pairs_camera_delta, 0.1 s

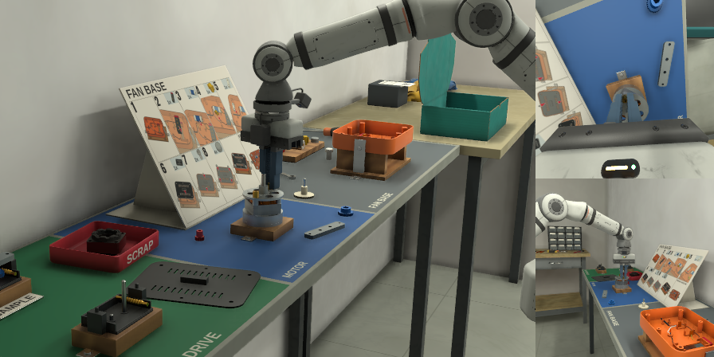R 5 6 1543, -2 96 27, 80 18 -58, 9. Camera 498, 2 -96 -26

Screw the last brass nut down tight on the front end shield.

position x=+0 y=+0 z=+0 rotation rx=-0.6 ry=+26.6 rz=+7.2 grip=-9
